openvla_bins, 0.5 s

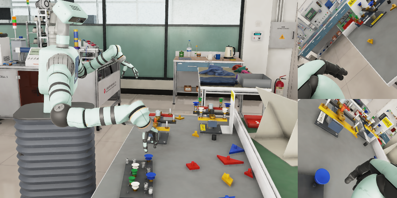R 8 201 1287, -1 97 24, 63 -18 75, 27, tips 13 12 104, 13 67 105, 5 37 63. L -132 -148 2118, -1 97 23, -100 -2 4, 81, tips 13 10 103, 18 -89 104, 3 -90 105. Base. Camera 1382, 1 -97 -23

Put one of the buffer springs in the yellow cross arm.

123 159 83 128 123 127 88 128 128 128 128 128 128 128 128 128 128 128 128 128 128 128 255 128 128 128 128 128 128 128 128 128 128 128 128
